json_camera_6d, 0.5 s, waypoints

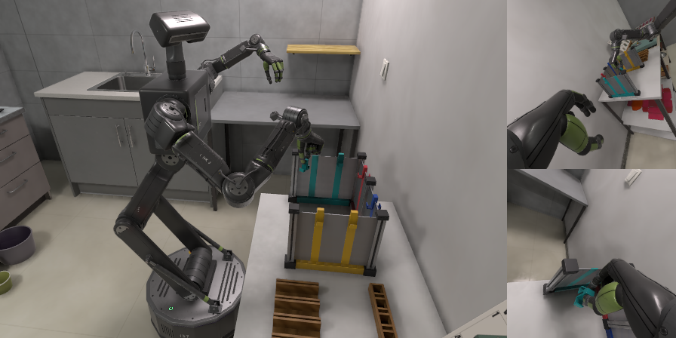R 192 -35 1187, -1 87 50, 69 -36 63, 1, tips 15 34 124, 16 56 126, 7 45 63, -10 42 56, -22 41 51. L 98 -421 1536, 19 96 22, -52 -9 85, 44, tips 15 -17 124, 23 -76 125, 6 -76 125, -10 -40 66, -21 -39 60. Base. Camera 793, 0 -87 -50
{"right": {"position": [0.192, -0.035, 1.187], "rotation": [-0.720, -0.349, 0.599, 0.693, -0.355, 0.627], "gripper": 0.001, "thumb": [0.015, 0.034, 0.124], "index": [0.016, 0.056, 0.126], "middle": [0.007, 0.045, 0.063], "ring": [-0.010, 0.042, 0.056], "little": [-0.022, 0.041, 0.051]}, "left": {"position": [0.098, -0.421, 1.536], "rotation": [-0.835, 0.279, -0.475, -0.515, -0.093, 0.852], "gripper": 0.044, "thumb": [0.015, -0.017, 0.124], "index": [0.023, -0.076, 0.125], "middle": [0.006, -0.076, 0.125], "ring": [-0.010, -0.040, 0.066], "little": [-0.021, -0.039, 0.060]}, "base": [0.000, 0.000, 0.000]}

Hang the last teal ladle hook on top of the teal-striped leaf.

{"right": {"position": [0.228, -0.096, 1.196], "rotation": [-0.951, -0.154, 0.268, 0.309, -0.479, 0.822], "gripper": 0.000, "thumb": [0.016, 0.047, 0.120], "index": [0.018, 0.044, 0.122], "middle": [0.007, 0.045, 0.063], "ring": [-0.011, 0.042, 0.056], "little": [-0.021, 0.041, 0.050]}, "left": {"position": [0.098, -0.421, 1.536], "rotation": [-0.835, 0.279, -0.475, -0.515, -0.092, 0.852], "gripper": 0.045, "thumb": [0.015, -0.016, 0.124], "index": [0.023, -0.076, 0.125], "middle": [0.006, -0.076, 0.125], "ring": [-0.010, -0.040, 0.065], "little": [-0.021, -0.039, 0.060]}, "base": [0.000, 0.000, 0.000]}
